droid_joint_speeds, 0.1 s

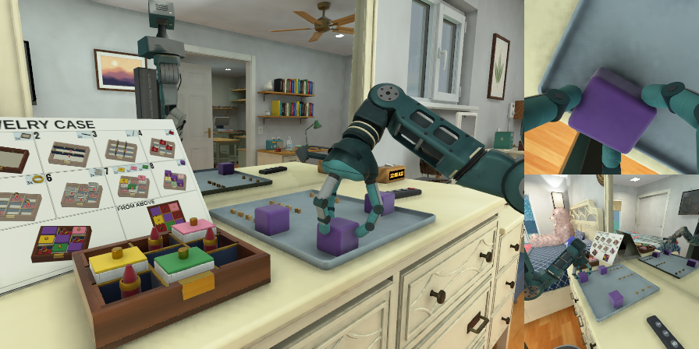R joints -14 -5 131 45 -103 120, 333 153 57, 11 12 -99, 3 -99 -11, 61, tips 0 -38 152, 33 19 152, -34 19 152. Torso joints 811. Base. Camera -12 586 238, 79 -59 -15, -60 -80 -2

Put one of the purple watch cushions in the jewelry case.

[-0.06, 0.18, 0.23, 0.05, -0.26, 0.34, 0.69, 0.000, 0.000, 0.000, 0.000, 0.000, 0.000, 0.000, 0.000, 0.000, 0.000, 0.000, 0.000, 0.00]
